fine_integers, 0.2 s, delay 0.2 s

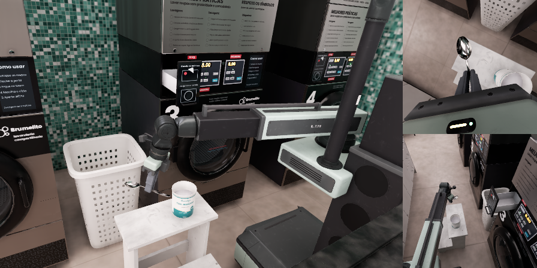R 266 742 695, 12 17 -98, 64 -77 -5, 7. Camera -522 1054 1331, 75 -50 -43, -52 -85 8
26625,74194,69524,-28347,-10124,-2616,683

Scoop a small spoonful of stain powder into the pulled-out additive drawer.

25545,71025,69259,-29583,-6238,-1371,39
